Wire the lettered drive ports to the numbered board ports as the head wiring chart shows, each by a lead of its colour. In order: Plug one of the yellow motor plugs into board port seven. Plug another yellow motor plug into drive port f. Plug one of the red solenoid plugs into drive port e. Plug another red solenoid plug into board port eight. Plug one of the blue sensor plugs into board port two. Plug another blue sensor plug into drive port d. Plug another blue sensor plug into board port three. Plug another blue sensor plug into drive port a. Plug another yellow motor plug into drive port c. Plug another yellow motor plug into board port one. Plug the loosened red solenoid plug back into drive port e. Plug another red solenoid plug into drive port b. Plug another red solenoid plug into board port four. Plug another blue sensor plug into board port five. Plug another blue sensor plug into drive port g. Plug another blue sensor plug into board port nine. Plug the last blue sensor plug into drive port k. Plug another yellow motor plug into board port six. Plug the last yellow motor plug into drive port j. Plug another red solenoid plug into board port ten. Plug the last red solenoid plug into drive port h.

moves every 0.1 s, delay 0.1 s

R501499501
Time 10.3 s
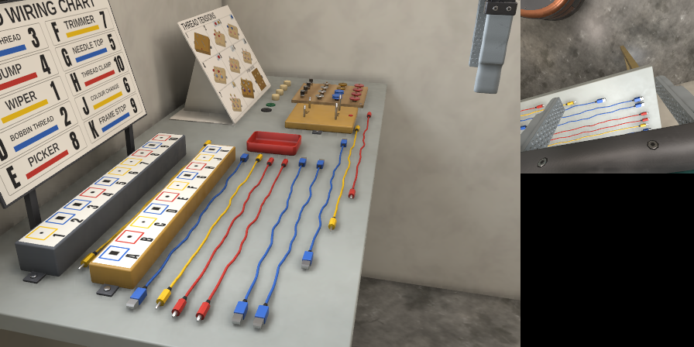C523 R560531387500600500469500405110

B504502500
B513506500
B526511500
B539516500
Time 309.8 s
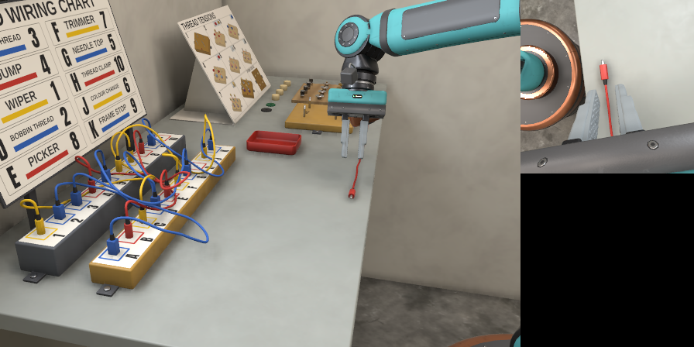C523 R548596485490588454402500522021

hold
R502502498
hold
hold
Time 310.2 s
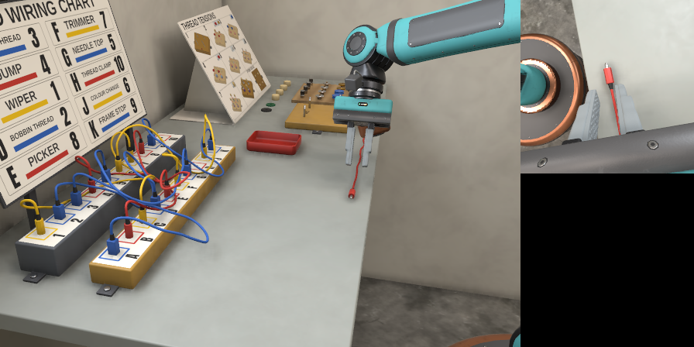C523 R549598484487587452403500526021

R499504494
R497510489
R496516485
R496520484
R496521486
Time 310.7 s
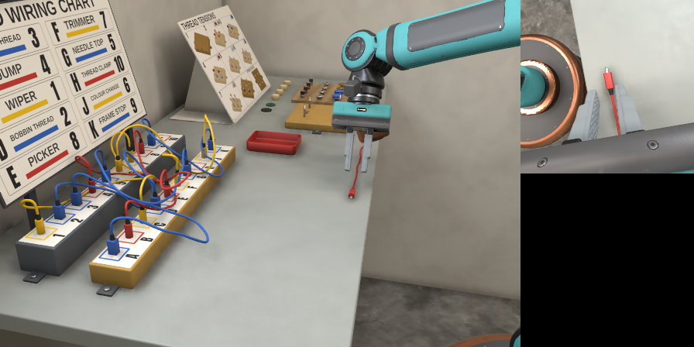C523 R548602480488587452403500525021

R498521489
R499517493
R500513496
R500508498
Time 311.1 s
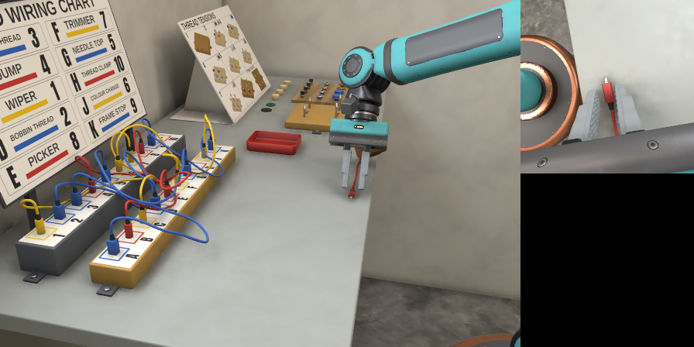C523 R547608477488587452403500525021

hold
hold
R501500500500500500480
hold
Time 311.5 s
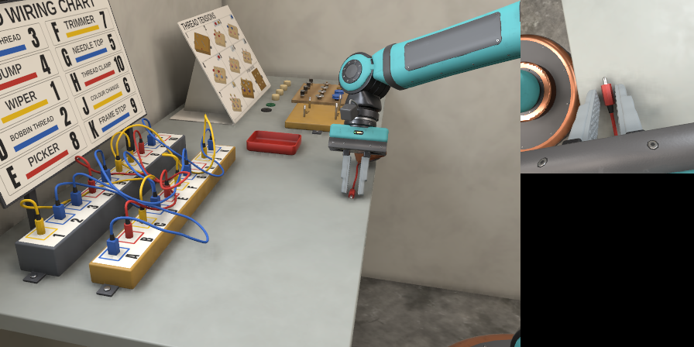C523 R547610477487587452403500525018

hold
hold
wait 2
R500490499
R499480496502498500500
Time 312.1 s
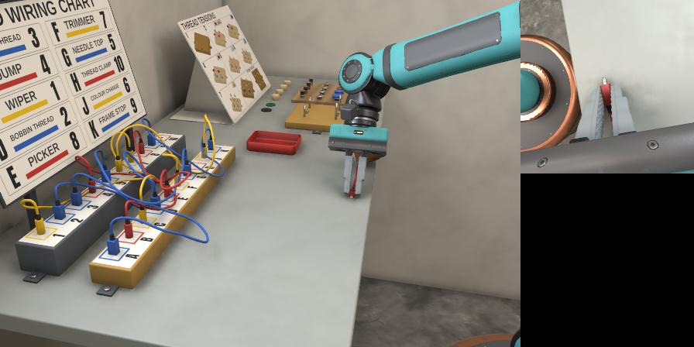C523 R547610477487586451403500525011

R493471487505492500500
R486469476509486499500
R478472465513479499500
R474475458516475499500
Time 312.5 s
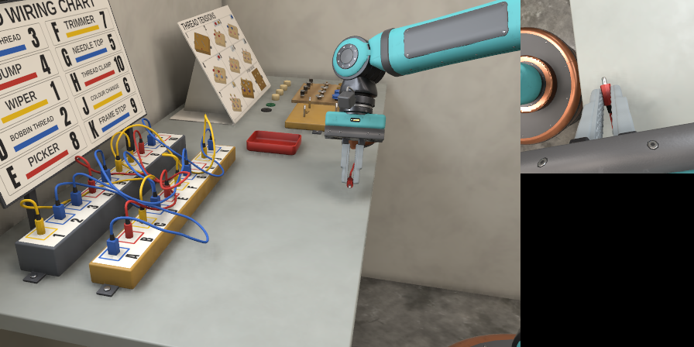C523 R542600471495591458401500512011

R472478453517472501500
R470481451517471502500
R469483450517470504500
R467484448517470505500
